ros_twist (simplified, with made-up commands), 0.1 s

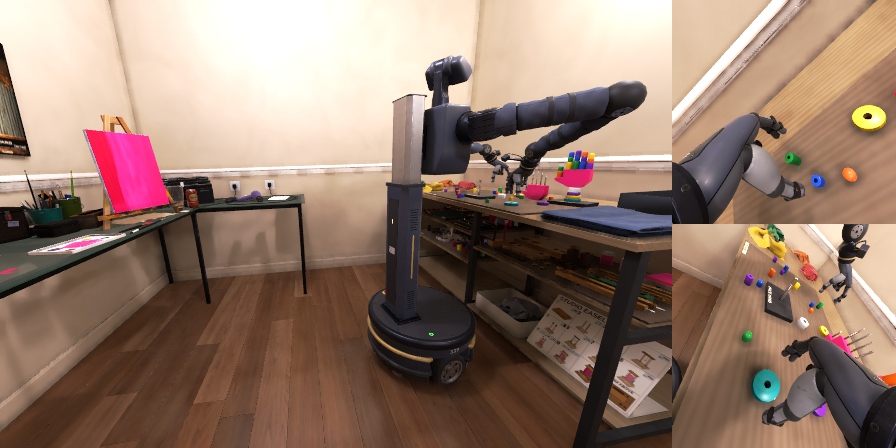R 418 -115 850, 3 4 -100, 56 82 5, 88, tips 15 -4 124, 24 99 126, 6 98 125, -10 40 66, -22 39 60. L 755 217 881, 5 -2 -100, -95 31 -5, 82, tips 15 1 124, 23 -95 125, 6 -96 125, -10 -40 66, -22 -39 59. Base. Camera -759 -943 1009, 31 92 -24, 95 -32 -3

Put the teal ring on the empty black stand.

right_twist: {linear: {x: -0.007, y: 0.001, z: -0.035}, angular: {x: 0.00, y: 0.00, z: 0.00}}
right_gripper: {position: 0.088}
right_thumb: {thumb_x: 0.000, thumb_y: 0.000, thumb_z: 0.000}
right_index: {index_x: 0.000, index_y: 0.000, index_z: 0.000}
right_middle: {middle_x: 0.000, middle_y: 0.000, middle_z: 0.000}
right_ring: {ring_x: 0.000, ring_y: 0.000, ring_z: 0.000}
right_little: {little_x: 0.000, little_y: 0.000, little_z: 0.000}
left_twist: {linear: {x: 0.000, y: 0.000, z: 0.000}, angular: {x: 0.00, y: 0.00, z: 0.00}}
left_gripper: {position: 0.081}
left_thumb: {thumb_x: 0.000, thumb_y: 0.000, thumb_z: 0.000}
left_index: {index_x: 0.000, index_y: 0.000, index_z: 0.000}
left_middle: {middle_x: 0.000, middle_y: 0.000, middle_z: 0.000}
left_ring: {ring_x: 0.000, ring_y: 0.000, ring_z: 0.000}
left_little: {little_x: 0.000, little_y: 0.000, little_z: 0.000}
cmd_vel: {linear: {x: 0.000, y: 0.000}, angular: {z: 0.00}}
